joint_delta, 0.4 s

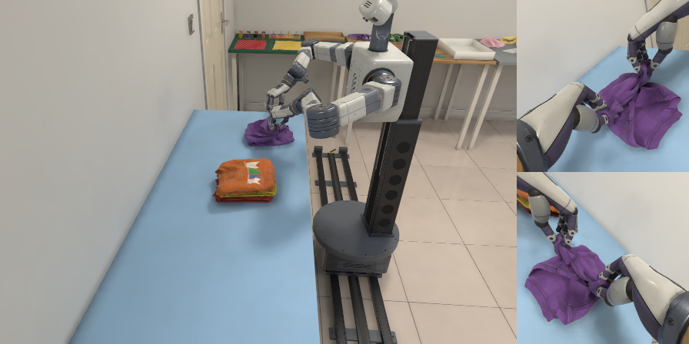R joints 74 62 -88 137 39 -52 65, 449 -112 91, 11 23 -97, 88 43 20, 1, tips 16 41 123, 21 57 125, 4 57 125, -12 53 122, -28 55 110. L joints 89 43 -104 136 29 -64 92, 442 35 90, 13 -22 -97, -91 35 -21, 0, tips 15 -42 123, 21 -57 126, 4 -54 125, -12 -50 121, -27 -52 109. Torso joints 603. Base. Camera 552 1505 816, -2 -84 -55, -100 1 1

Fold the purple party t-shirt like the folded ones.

R432511486529384499552499t500503499i500499500m500499500r500501500l500501500 L449490467521400472538500t502496499i500506498m500502499r500500500l500500500 B500500500
